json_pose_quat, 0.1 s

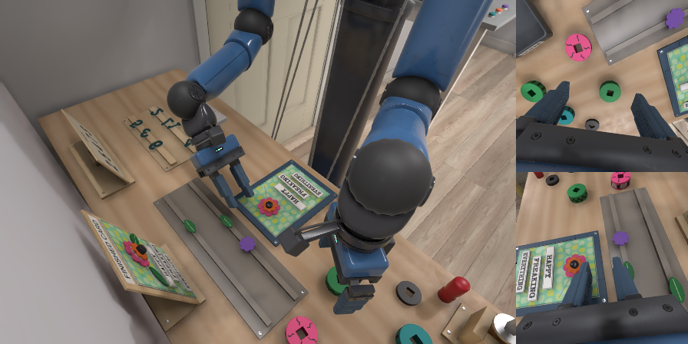R 452 68 61, 7 73 -68, 99 -11 0, 33. L 481 310 119, 1 0 -100, -69 -73 -1, 94. Camera 709 342 556, -50 -44 -74, -68 73 3
{"right": {"position": [0.452, 0.068, 0.061], "rotation": [0.269, -0.682, -0.612, -0.296], "gripper": 0.033}, "left": {"position": [0.481, 0.310, 0.119], "rotation": [0.002, -0.929, 0.369, -0.003], "gripper": 0.094}}

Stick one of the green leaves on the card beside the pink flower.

{"right": {"position": [0.484, 0.067, 0.061], "rotation": [0.267, -0.683, -0.612, -0.296]}}
